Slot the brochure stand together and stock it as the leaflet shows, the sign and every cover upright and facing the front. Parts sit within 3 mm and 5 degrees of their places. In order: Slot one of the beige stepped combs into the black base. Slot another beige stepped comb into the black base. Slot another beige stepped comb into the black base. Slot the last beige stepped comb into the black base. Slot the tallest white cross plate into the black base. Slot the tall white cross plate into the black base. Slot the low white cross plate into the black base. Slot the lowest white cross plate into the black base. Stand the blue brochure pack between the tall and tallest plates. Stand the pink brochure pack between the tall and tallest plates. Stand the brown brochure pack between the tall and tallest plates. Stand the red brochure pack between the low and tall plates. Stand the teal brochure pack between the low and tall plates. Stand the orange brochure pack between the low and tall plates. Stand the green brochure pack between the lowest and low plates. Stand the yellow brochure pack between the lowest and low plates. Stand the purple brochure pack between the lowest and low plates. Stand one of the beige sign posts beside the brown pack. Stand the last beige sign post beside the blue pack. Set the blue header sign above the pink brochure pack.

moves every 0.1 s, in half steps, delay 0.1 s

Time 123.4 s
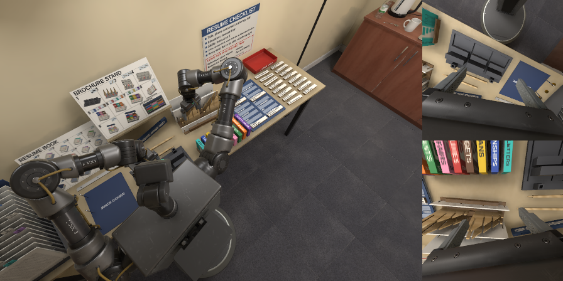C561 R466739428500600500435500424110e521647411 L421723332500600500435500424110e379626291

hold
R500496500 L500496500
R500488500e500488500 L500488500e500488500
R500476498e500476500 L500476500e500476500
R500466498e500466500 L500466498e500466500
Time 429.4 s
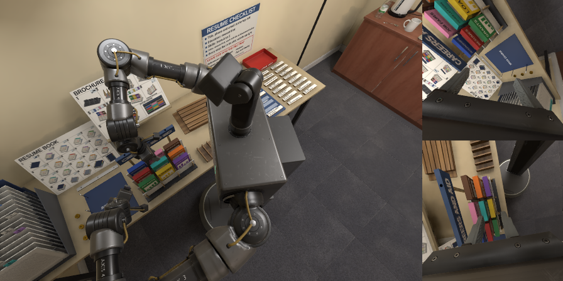C561 R433704341520597516561500421036e419608387 L401710295461583540467528410098e444641209

hold
hold
hold
hold
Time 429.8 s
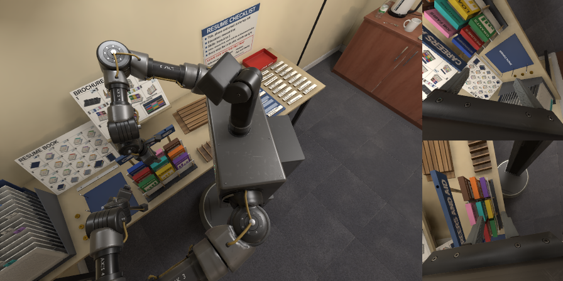C561 R434704339521597516561500421036e419609384 L401710295461583540467528410098e444641209

hold
R502500500
hold
R500500500
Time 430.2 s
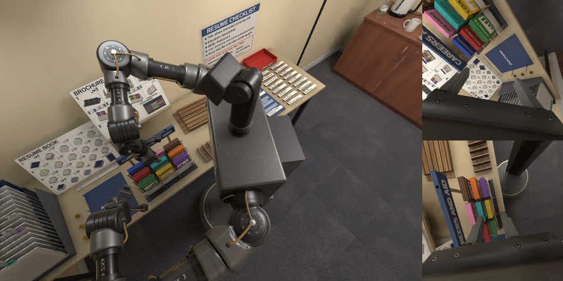C561 R434704339521597516561500421036e419609385 L401710295461583540467528410098e444641209

hold
hold
hold
hold
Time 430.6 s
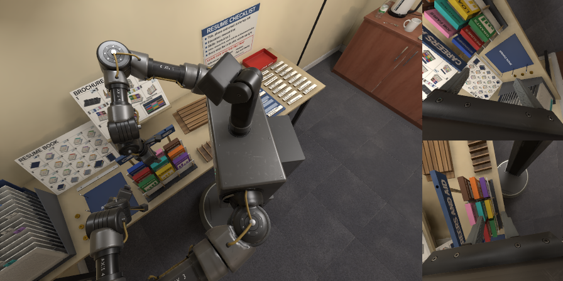C561 R434704339521597516561500421036e419609385 L401710295461583540467528410098e444641209

done
